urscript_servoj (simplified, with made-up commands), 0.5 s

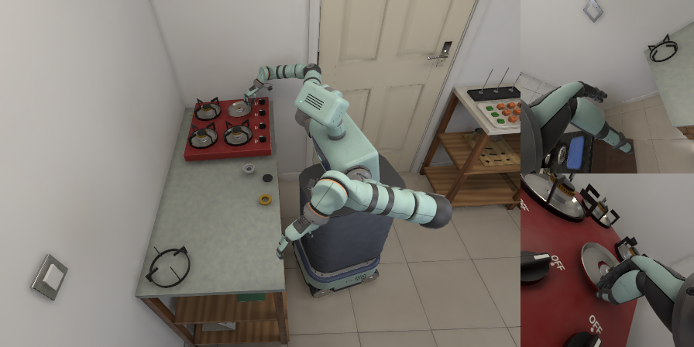R joints 117 142 -125 81 -56 58 100, 290 -690 84, 13 1 -99, 99 6 13, 0, tips 12 31 104, 20 41 104, 5 44 104. L joints 62 133 -19 106 144 -94 59, 399 427 385, 0 0 -100, -97 -25 0, 81, tips 13 10 103, 18 -89 104, 3 -90 105. Torso joints 156. Base. Camera 530 816 1118, -11 -67 -73, -96 26 -9
right: servoj([2.0491, 2.4830, -2.1753, 1.4118, -0.9822, 1.0121, 1.7528])
right: rq_move(255)
right: set_thumb([0.012, 0.031, 0.104])
right: set_index([0.020, 0.041, 0.104])
right: set_middle([0.005, 0.044, 0.104])
left: servoj([1.0783, 2.3290, -0.3308, 1.8536, 2.5107, -1.6339, 1.0315])
left: rq_move(0)
left: set_thumb([0.013, 0.010, 0.103])
left: set_index([0.018, -0.089, 0.104])
left: set_middle([0.003, -0.090, 0.105])
set_torso([0.156])
set_base([0.000, 0.000, 0.0000])

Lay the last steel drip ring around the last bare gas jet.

right: servoj([2.1051, 2.3971, -2.2476, 1.2408, -0.9204, 1.1797, 1.5115])
right: set_thumb([0.017, 0.052, 0.095])
right: set_index([0.018, 0.034, 0.101])
right: set_middle([0.005, 0.035, 0.099])
left: servoj([1.0803, 2.3310, -0.3306, 1.8525, 2.5134, -1.6356, 1.0307])
set_base([0.000, 0.000, -0.0005])
